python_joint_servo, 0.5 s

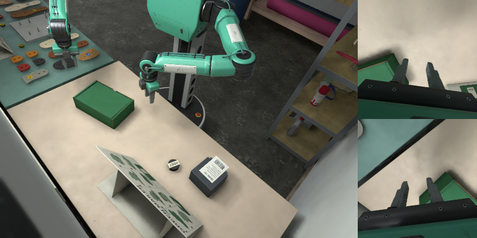R joints 108 46 -124 96 101 -68 -6, 612 -296 160, -1 -1 -100, -78 62 0, 40. L joints 90 40 -99 107 88 -82 39, 552 160 162, -1 1 -100, 47 88 0, 40. Torso joints 668. Base. Camera 1211 637 987, -58 -27 -76, -53 84 11
right.servo_j([1.883, 0.794, -2.170, 1.684, 1.754, -1.190, -0.113])
right.gripper.move(0.040)
left.servo_j([1.579, 0.692, -1.728, 1.869, 1.534, -1.432, 0.686])
left.gripper.move(0.040)
torso.move(0.668)
base.move(0.000, 0.000, 0.000)

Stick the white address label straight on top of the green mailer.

right.servo_j([1.843, 0.751, -2.134, 1.656, 1.747, -1.195, -0.324])
right.gripper.move(0.024)
left.servo_j([1.605, 0.821, -1.780, 1.992, 1.336, -1.438, 0.563])
left.gripper.move(0.030)
